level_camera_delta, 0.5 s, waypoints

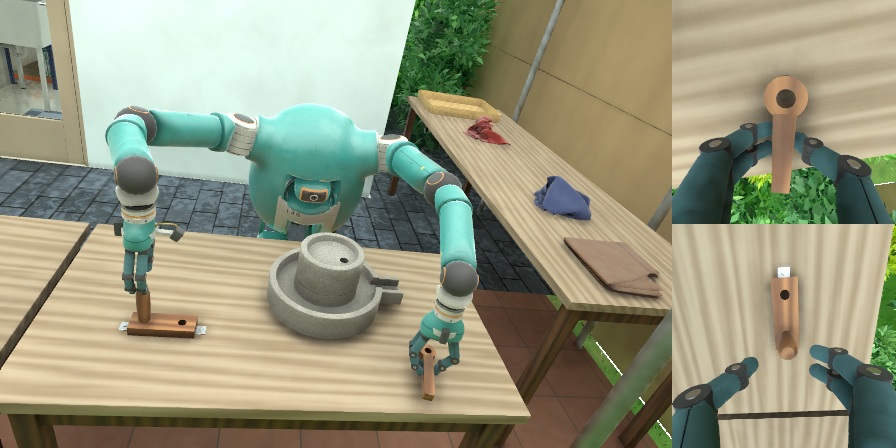R -296 635 741, 0 100 1, 10 1 -100, 55, tips 0 -37 145, 12 36 146, -12 36 147. L 336 737 685, 0 100 -9, 99 -2 -15, 16, tips 0 16 145, 12 -17 146, -12 -17 146. Base. Camera 778, 9 51 86, 99 -17 0

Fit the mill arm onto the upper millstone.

R500500500500500500501t500500500i500500500m500500500 L450406543501581500485t500475487i500522491m500520492 B500500500
